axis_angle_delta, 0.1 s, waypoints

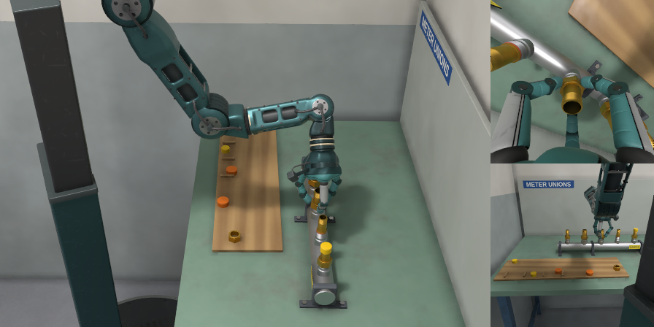R 460 -214 928, 0 0 -100, 29 96 0, 34, tips 0 -26 151, 21 12 152, -22 13 151. Base. Camera -158 -1288 1960, 29 75 -60, 93 -36 0

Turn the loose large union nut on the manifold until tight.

position: -0.1 -0.1 0.0; rotation: 0.00 0.01 1.00 41.1; gripper: 3.9; thumb: 0.0 -0.4 0.0; index: 0.2 0.1 0.0; middle: -0.2 0.1 0.0
base: 0.1 0.0 0.0
